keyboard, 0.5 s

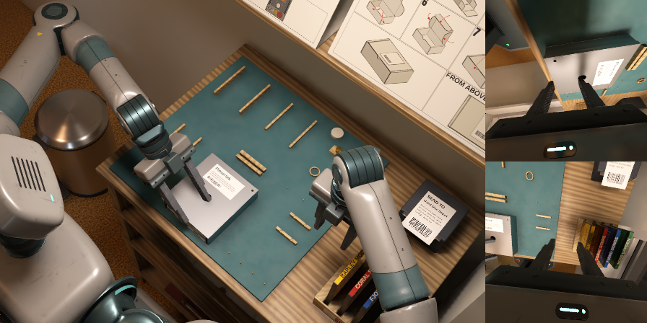R 218 1145 511, 0 100 0, 75 0 -66, 56. L -71 1264 625, 43 82 -39, 67 0 74, 62. Base. Camera 1331, 3 86 51, 100 -3 0

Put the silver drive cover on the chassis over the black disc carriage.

L> d1 f2 w1 x10
